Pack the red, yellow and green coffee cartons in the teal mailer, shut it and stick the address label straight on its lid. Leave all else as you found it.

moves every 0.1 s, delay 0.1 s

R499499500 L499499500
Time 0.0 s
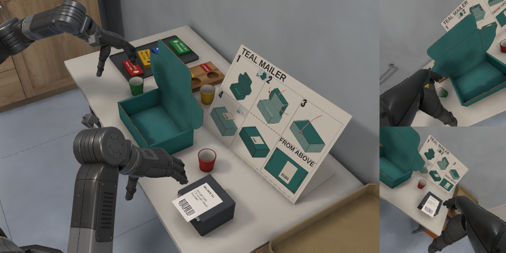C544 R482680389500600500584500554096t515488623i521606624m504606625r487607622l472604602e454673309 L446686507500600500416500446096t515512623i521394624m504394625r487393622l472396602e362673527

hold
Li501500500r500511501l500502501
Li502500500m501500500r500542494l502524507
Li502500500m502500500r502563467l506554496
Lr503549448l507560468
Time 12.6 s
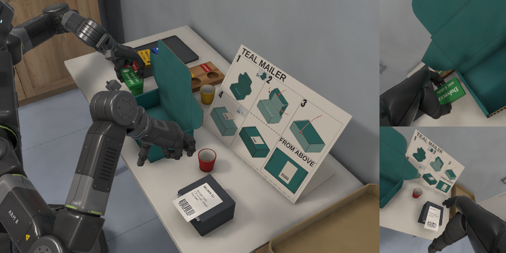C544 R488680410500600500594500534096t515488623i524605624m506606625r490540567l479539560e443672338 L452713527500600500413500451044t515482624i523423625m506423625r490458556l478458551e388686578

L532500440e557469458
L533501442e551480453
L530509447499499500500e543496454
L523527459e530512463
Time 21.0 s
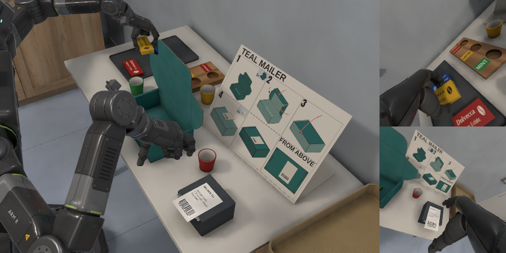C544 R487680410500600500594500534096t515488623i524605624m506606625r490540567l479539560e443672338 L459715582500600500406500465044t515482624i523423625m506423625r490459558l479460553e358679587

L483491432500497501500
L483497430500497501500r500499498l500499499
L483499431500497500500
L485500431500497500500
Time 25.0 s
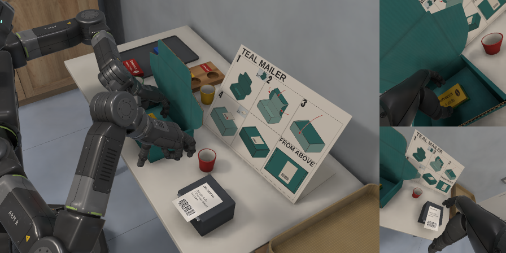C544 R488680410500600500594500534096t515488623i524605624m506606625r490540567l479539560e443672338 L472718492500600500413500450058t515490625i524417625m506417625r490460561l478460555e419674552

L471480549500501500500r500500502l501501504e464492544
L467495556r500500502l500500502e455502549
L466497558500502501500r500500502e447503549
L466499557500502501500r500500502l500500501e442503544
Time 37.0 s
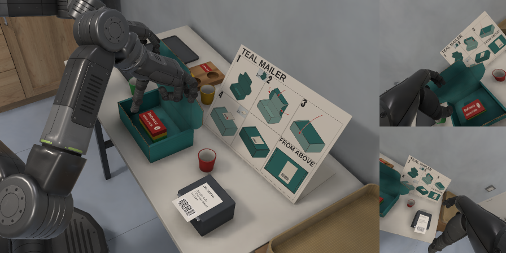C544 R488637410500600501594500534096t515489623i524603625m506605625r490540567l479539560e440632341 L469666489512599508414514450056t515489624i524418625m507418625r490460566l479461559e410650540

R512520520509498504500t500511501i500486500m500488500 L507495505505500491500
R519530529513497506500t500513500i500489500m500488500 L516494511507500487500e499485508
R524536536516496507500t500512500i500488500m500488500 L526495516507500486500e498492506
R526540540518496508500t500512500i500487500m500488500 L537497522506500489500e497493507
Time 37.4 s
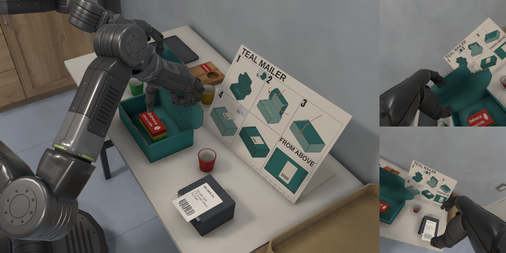C544 R494648421491598516593502538068t515505624i524586625m506589625r490540567l479539560e442638344 L476664493527595516418531452056t515489624i524418625m507418625r490460566l479461559e409645544

R526540540518496508500t500513500i500488500m500488500 L540498524503500494500e498494505
R526541540518496507500t500511500i500489500m500488500 L534499521501500497500e500497501
R526542540519496507500t500510500i500495500m500488500 L522499515501500498500e500499501
R526542541519496507500t500508500i500496500m500495500 L510498507
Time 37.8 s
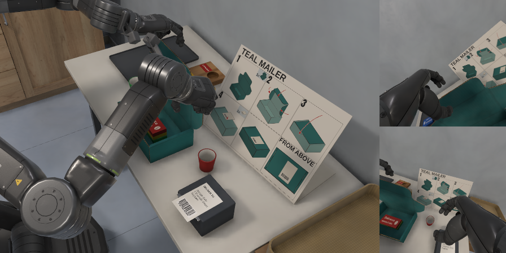C544 R503662435481592535590503543041t515518624i524572625m506576625r490540567l479539560e444646350 L488664500531593519420536453056t515489624i524418625m507418625r490460566l479461559e409644545

R526542540519496508500t500503500m500496500
R525540539518496507500t500503500
R523537536516497506500t500505499i500496499m500495499r500500499l500500499 L498499501
R518529529513498505500t500501500i500499500m500499500l500501500
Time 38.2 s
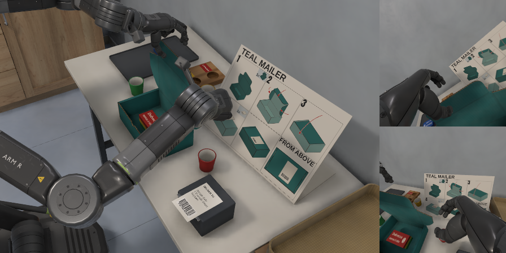C544 R514679452467576556587502549029t515524624i524569625m506569625r490540566l479539560e449660366 L490664501532593519420538454056t515489624i524418625m507418625r490460566l479461559e409644545

R511519520509499503500
R505508510
Ri500501500
Rl500499500
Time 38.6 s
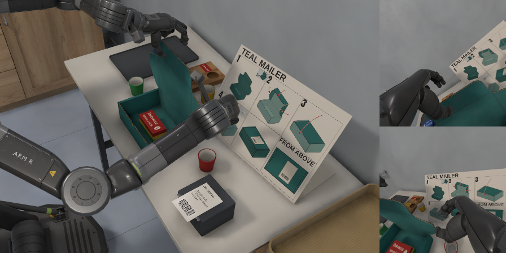C544 R517685458465571561587500550030t515524624i524569625m506569625r490540566l479540560e450664372 L490664502532593519420538453056t515489624i524418625m507418625r490460566l479461559e409644545

R498498500500500500500
hold
hold
hold
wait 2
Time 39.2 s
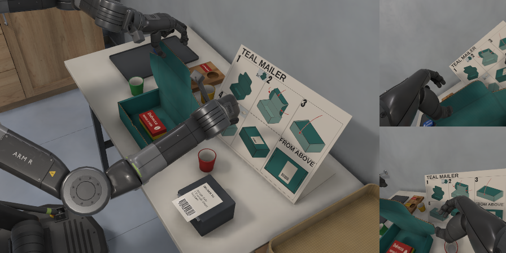C544 R517684458464571561587500550030t515524624i524569625m506569625r490540566l479539560e450664372 L490664501532593519420538453056t515489624i524418625m507418625r490460566l479461559e409644545

R498498501
R498497501
R498497501
R498497501
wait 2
L498500501t500499500i500501500m500501500
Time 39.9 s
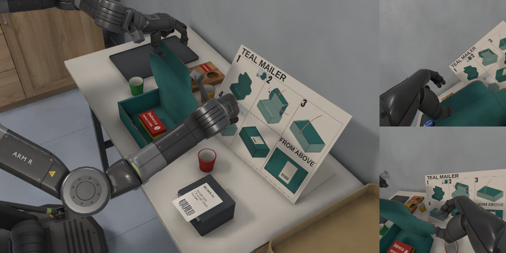C544 R517684458464571561587500550030t515524624i524569625m506569625r490540566l479539560e450664372 L490664501532593519420538453056t515489624i524418625m507418625r490460566l479461559e409644545

L498506501t500494500i500506500m500506500
L499513501t500488500i500512500m500512500
L499517500t500488500i500512500m500512500
L499518500t500489500i500512500m500512500
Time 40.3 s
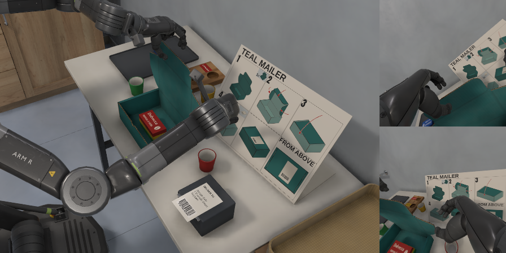C544 R517684458464571561587500550030t515524624i524569625m506569625r490540566l479539560e450664372 L490667502532593519420537453039t515481624i524427625m507427625r490460566l479461559e409645545

L499517501t500490500i500511500m500511500
L498515501t500491500i500505500m500506500
L498509501t500496500i500504500m500504500
Lt500501500i500501500
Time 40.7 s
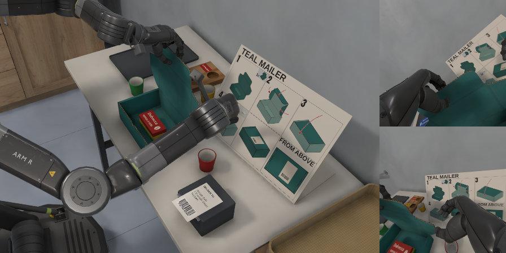C544 R517684458464571561587500550030t515524624i524569625m506569625r490540566l479539560e450664372 L490674502532593519420538453015t515469625i524438625m507439626r490460566l479461559e408649545

Lt500496498i499504499m500504498
L499499501t500498500i500501500m500500499
Lt500495499i500502499m500502499
Lt500498501i500503500m500503501
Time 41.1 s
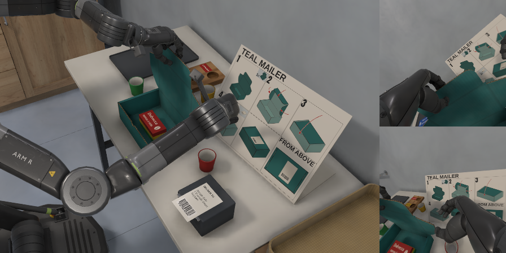C544 R517684458464571561587500550030t515524624i524569625m506569625r490540566l479539560e450664372 L490674502532593519420538453011t515466624i523440625m507441624r490460566l479461559e408650545

Lt500497500i500504500
Lt500497501m500504501
Lt500496500i500504500m500505500
Lt500496500i500504500m500505500
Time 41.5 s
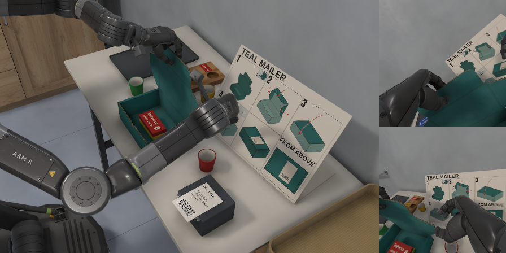C544 R517684458464571561587500550030t515524624i524569625m506569625r490540566l479539560e450664372 L490674502532593519420538453002t515463625i524445625m507446626r490460566l479461559e407650545

Lt500500499i500504500m500501499
Lt500495498i500501499m499503498
Lt501486496i499504498m499506497r500499498l500500498
Lt502479492i498507496m499510495r500500497
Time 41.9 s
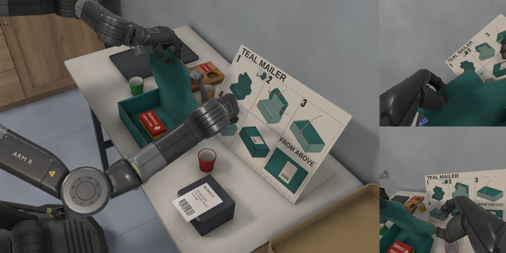C544 R517684458464571561587500550030t515524624i524569625m506569625r490540566l479539560e450664372 L490674502532593519420537453001t515462624i524446625m506447625r490460566l479461559e408650545

Lt502478491i498509496m499511494r500500497l501500497
L497499499501500498500r500500497
L493499497503500494500t502481492m499512494r500500497l501499498
L490500495505500490500r500500497l500499498
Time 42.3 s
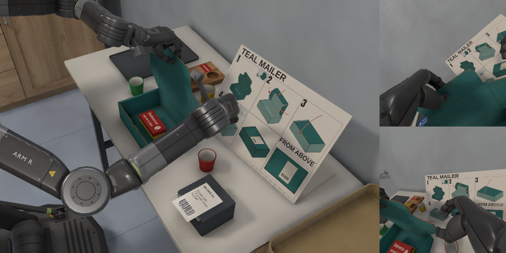C544 R517684458464571561587500550030t515524624i524569625m506569625r490540566l479539560e450664372 L489674501535591521421540454000t515460624i524446625m507447625r490460561l479460556e407650545

L487502495507500486500r500500497l500500498e497505501
L487503494509500484500l500500498
L488504495510500483500r500499498l500499498
L489505495509500484500
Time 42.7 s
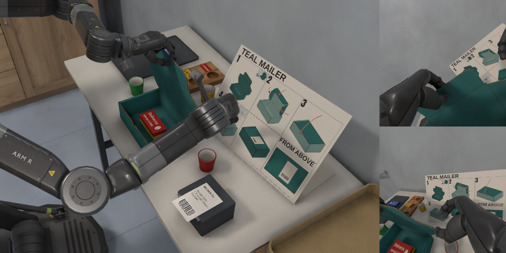C544 R517684458464571561587500550030t515524624i524569625m506569625r490540566l479539560e450663372 L486675499552580530431560460000t516460624i524446625m508447626r490460558l479459553e406653545

L490507496509500484500
L490509496509500484500i497510496r499499499l500499498e500510494
L491510496510500483500e501510493
L491513496510500484500e501512491
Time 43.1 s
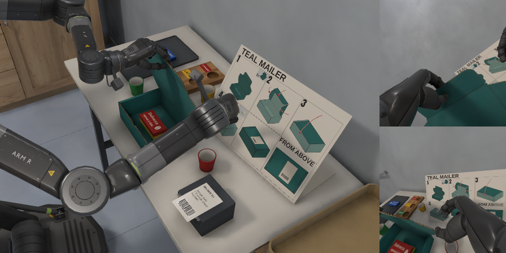C544 R517684458464571561587500550030t515524624i524569625m506569625r490540566l479539560e450663372 L483676497567563539446578468000t515459624i524445625m508446626r490459557l478458551e406656543

L492516497510500484500r500499499e500514490
L493517497508500486500e499516490
L494517498507500489500t503483493i498512495m497514492r500499499e497517492
L496514499505500493500e497515494
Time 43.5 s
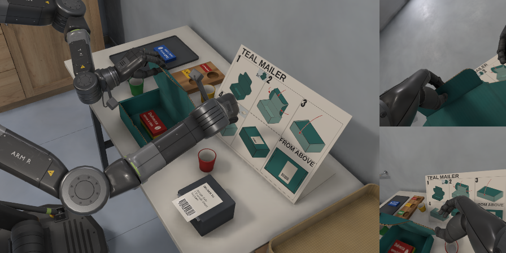C544 R516684458464571561587500550030t515524624i524569625m506569625r490540566l479539560e450663372 L480679496578543545463590478000t515457623i524444625m508445626r490458556l478458551e406662540

Lt503486495i497513495m497516492
hold
L501506503
hold
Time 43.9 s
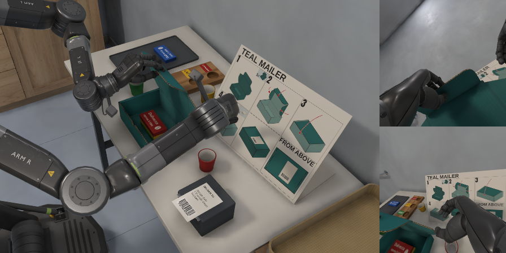C544 R517684458464571561587500550030t515524624i524569625m506569625r490540566l479539560e450663372 L480680495580539546466592480000t514457623i524445625m500445627r490457556l478458551e405663539

Li497513494m505517490
hold
hold
L498512501t501492497i499508497m502510495e495512497
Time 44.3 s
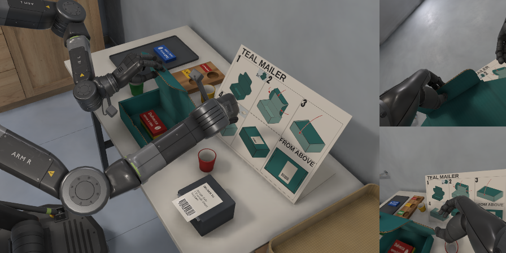C544 R517684458464571561587500550030t515524624i524569625m506569625r490540566l479539560e450663372 L480681495580539546466592480000t515457623i523444625m503445626r490457556l478458551e405663540

L496519499t500499500i500501500m499501500e490522496
L495526499t500501500i500499500m499500500e486529494
L495527499t500502500i499499500m499500500e485528494
L497526501499499503500t500502499i499499499m499500499e485526495
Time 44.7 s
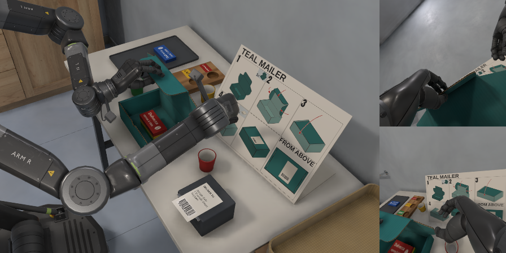C544 R517684458464571561587500550030t515524624i524569625m506569625r490540566l479539560e450663372 L478686494580540546466592480003t515459624i524441626m502441628r490457556l478458551e402669538

L499525502498499505500t500502499i499500499m499502498e485523496
L502523505t500508500i500497499m501500497r500500503l500502503
L503520506t501513500i500493498m502499495r500501504
L501504505498500503500t501513500i499494498m504502494r500502507l501502506
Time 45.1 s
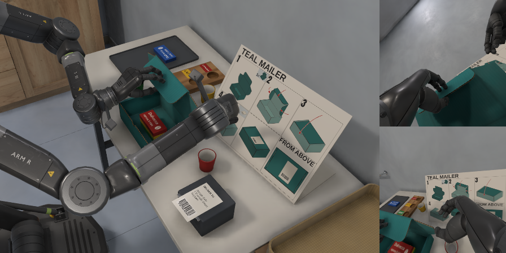C544 R517684457465571561587500550030t515524624i524569625m506569625r490540566l479539560e450663372 L478693494578542546464591479024t514468624i524433626m501427629r490458558l478459552e398678536

L498484501t501508500m504504495l500500504
L500468501497500504500t500501500m505504497r500500503l500500502
L502464502497500506500i500501501m504504499r500500502l500500502e507484509
L495466498497500506500i501503501r500500502e507485507
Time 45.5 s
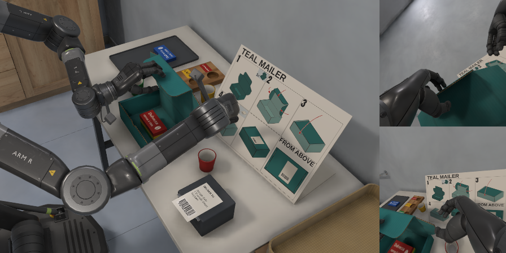C544 R517684458464571561587500550030t515524624i524569625m506569625r490540566l479539560e450663372 L478686495576547544459588476032t515477624i523428625m507431623r490459564l478460557e398675539

L483472493497500505500e502496502
L476478494495501505500m499499502r500500501l501500501e492508503
L474482503493503505500e482515509
L475487521487506507500e469512527
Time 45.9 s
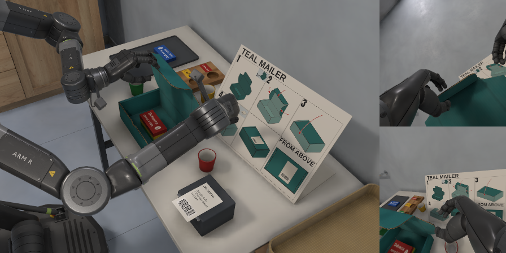C544 R517684458464571561587500550030t515524624i524569625m506569625r490540566l479539560e450663372 L471677493573556540452583471030t515476624i524431625m507431624r490459565l479460559e396676541

L474491538481510510500m499499501l500500501e457502547
L472492553475513513500e442486566
L470493560472515514500e427470573
L472495562470516515500e416455570
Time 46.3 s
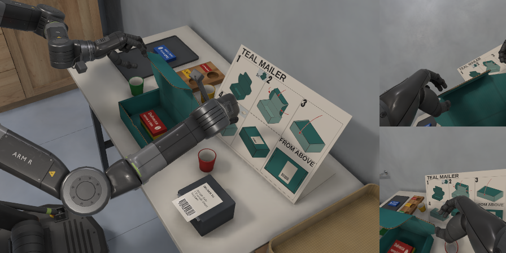C544 R517684458464571561587500550030t515524624i524569625m506569625r490540566l479539560e450664372 L462675506568572514438567460030t515476624i524431625m506430625r490459566l479460559e382675556

L478499561468515515500e413446558
L496510557467512516500
R499500500 L515520555466508516500
R498504503 L527526550469505515500
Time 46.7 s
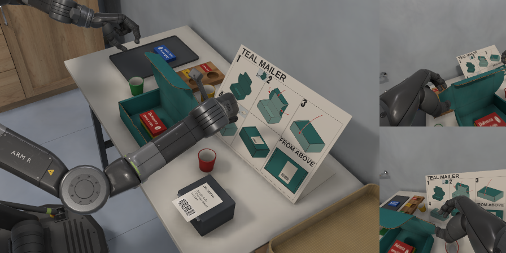C544 R516684458465571561587500550030t515524624i524569625m506569625r490540566l479539560e450663372 L456678527551581470419533452030t515476624i524431625m506430625r490459566l479460560e352658578

R497507506 L529525544473503512500
R495508507 L524521533480502509500
R494507506 L517515523486501506500
R495503504 L508507511493500504500
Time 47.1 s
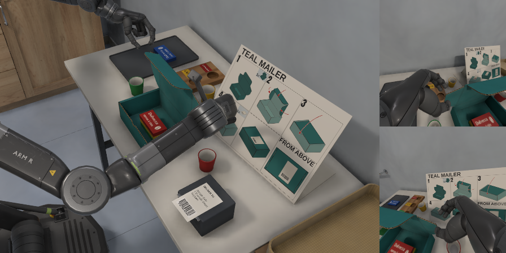C544 R515687461464571561587500550030t515524624i524569625m506569625r490540566l479539560e449665372 L466687542537571440414502450030t515476624i524431625m506430625r490459566l479460560e350652580

hold
hold
hold
hold
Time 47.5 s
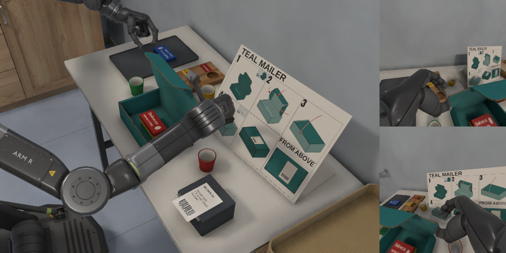C544 R515687461464571561587500550030t515524624i524569625m506569625r490540566l479539560e449665373 L467687543536571439414500449030t515476624i524431625m506430625r490459566l479460560e351652580

hold
hold
R500499498 L499500498
R500500498
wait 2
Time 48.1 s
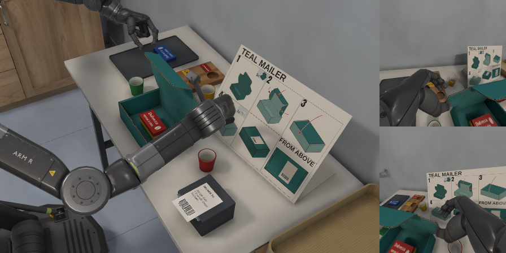C544 R515688461464571561587500550030t515524624i524569625m506569625r490540566l479539560e449665373 L467688543536571439414500449030t515476624i524431625m506430625r490459566l479460560e351652579

hold
hold
R499498499500499500500e502495498
Re503488494
Re505483492
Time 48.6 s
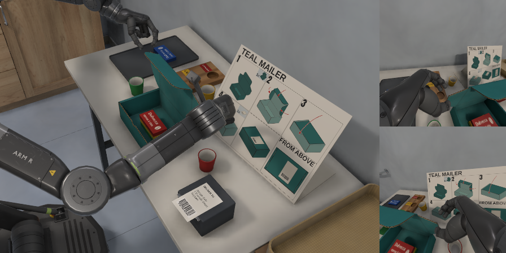C544 R515688461464571561586500551030t515524624i524569625m506569625r490540566l479539560e449665372 L467688543536571439414500449030t515476624i524431625m506430625r490459566l479460560e351652580

R499499500e504482492
Re504482492
R499499500t500501500i500499500m500499500e503482493 Li500502500m500501500
R497504502500501500500t500505500i500495500m500495500e502489495 L502504495500501499500t500496500i500505500m500505500
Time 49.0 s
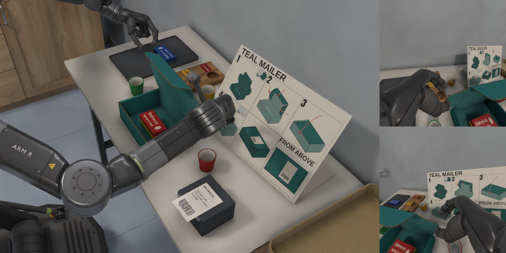C544 R515688461464571561586500551030t515524624i524569625m506569625r490540566l479539560e452656369 L467688543536571439414500449030t515476624i524431625m506430625r490459566l479460560e351652580

R493510507501502499500e500498498 L506510489i500505500m500505500
R491515511t500505500i500495500m500495500e499506502 L509515485i500506500m500505500
R492515512t500505500i500495500m500495500 L509514486t500497501i500506500m500505500
R492514513t500504500i500495500m500495500 L507514487t500497501i500506500m500505500
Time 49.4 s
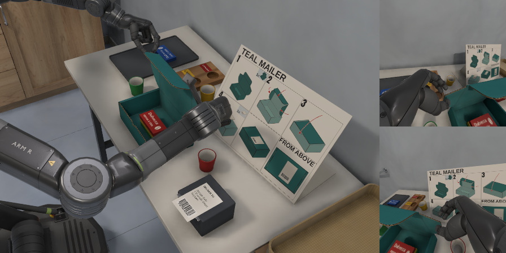C544 R513692464466571562587499549019t515530624i524564625m506563625r490540566l479539560e451656368 L469692539536570439413500450020t515472624i524438626m506436625r490459566l479460560e354655578

R492513512t500504500i500495500m500495500 L505513488t500496500i500506500m500505500
R493508509t500505500i500495500m500495500 L504508491t500494500i500506500m500505500
Rt500505500i500495500m500495500 L501503495t500494500i500506500m500505500
Rt500505500i500494500m500495500 Lt500495500i499505500m500506500
